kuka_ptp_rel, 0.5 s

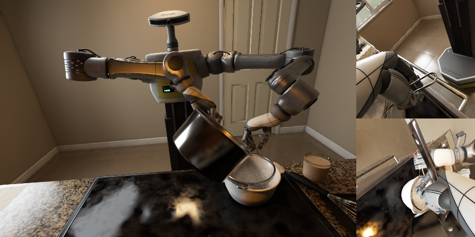R joints 94 38 -81 115 73 -57 -1, 589 84 200, 42 -18 -89, -8 97 -23, 0, tips 27 91 113, 24 100 113, 6 53 69, -13 48 76. L joints 64 72 -63 103 125 -77 -76, 546 296 97, -3 2 -100, 42 91 0, 5, tips 16 -37 134, 25 -60 135, 6 -57 135, -11 -64 131. Torso joints 784. Camera 1127 38 474, -92 -4 -38, 0 100 -10

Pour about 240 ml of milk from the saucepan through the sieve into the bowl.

R: PTP_REL {A1 1.68, A2 -1.54, A3 -0.94, A4 -0.88, A5 0.95, A6 -2.72, A7 0.08}
L: GRIP(0.0)
